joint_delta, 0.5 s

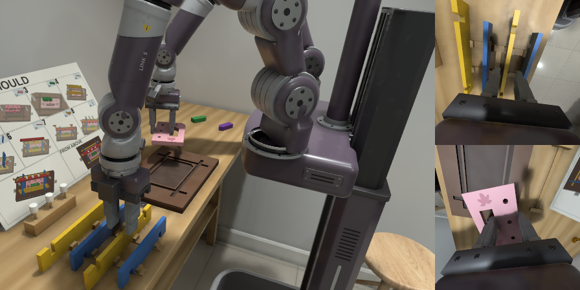R joints -29 29 24 93 -1 34 99, 416 3 104, 0 -1 -100, 93 36 0, 46. L joints 39 21 30 113 0 15 51, 302 387 75, 1 1 -100, -100 1 -1, 32. Torso joints 685. Base. Camera 5 811 494, 25 -87 -43, -94 -32 9

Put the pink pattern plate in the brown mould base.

R374554521471504454825490 L499500500500500500501500 B500500500
